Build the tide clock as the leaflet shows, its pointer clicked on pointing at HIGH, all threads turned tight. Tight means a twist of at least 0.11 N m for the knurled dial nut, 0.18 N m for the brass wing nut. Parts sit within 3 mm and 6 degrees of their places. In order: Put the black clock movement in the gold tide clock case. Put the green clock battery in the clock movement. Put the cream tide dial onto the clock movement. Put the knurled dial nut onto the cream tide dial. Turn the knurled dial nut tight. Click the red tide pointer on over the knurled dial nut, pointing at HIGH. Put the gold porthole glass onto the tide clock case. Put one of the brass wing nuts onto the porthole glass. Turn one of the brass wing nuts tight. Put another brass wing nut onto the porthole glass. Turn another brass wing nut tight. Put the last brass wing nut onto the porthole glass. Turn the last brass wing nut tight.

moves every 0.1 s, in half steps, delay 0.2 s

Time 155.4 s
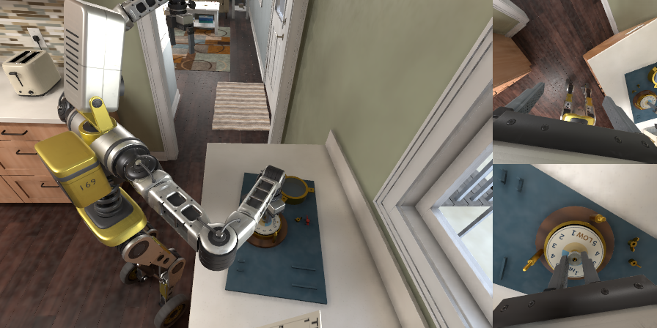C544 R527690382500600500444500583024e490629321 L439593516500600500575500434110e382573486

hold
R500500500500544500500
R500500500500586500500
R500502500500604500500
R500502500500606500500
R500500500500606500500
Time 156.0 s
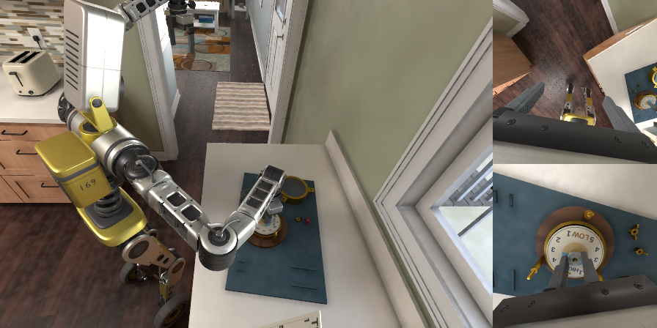C544 R527690382500600500472500596024e490629321 L439593516500600500575500434110e382573486

R500500500500606500500
R500500500500606500500e499508499 Le500498500
R500500500500606500500
R500500500500604500500
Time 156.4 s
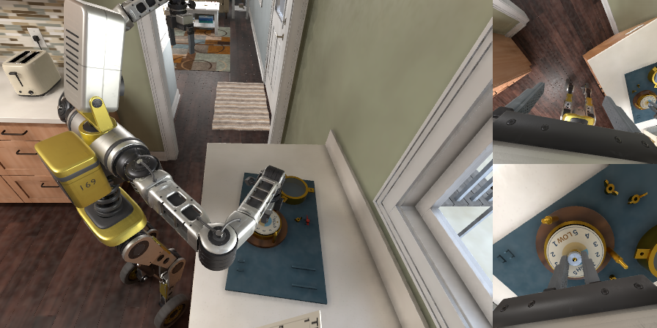C544 R527690382500600500548500588024e490629321 L439593516500600500575500434110e382573486

R499502499500604500500
R500500500500606500500
R500500500500606500500
R500500500500606500500
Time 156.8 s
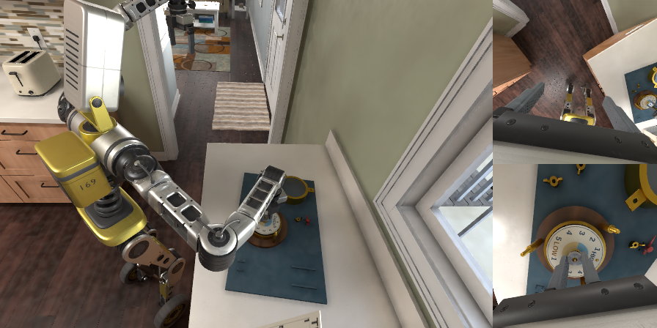C544 R527690382500600500596500529024e490630320 L439593516500600500575500434110e382572486

R500500500500606500500
R500500500500606500500
R500500500500606500500
R499500501500606500500
